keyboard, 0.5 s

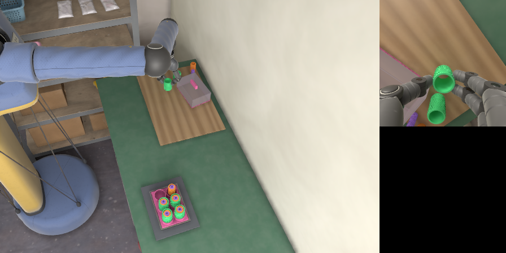R -44 1415 1339, 0 100 0, -90 0 43, 34, tips 0 -29 176, 15 28 178, -15 27 178. Camera 2363, 4 81 59, 100 -5 0

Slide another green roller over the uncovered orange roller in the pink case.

> d7 r19 s111 x15
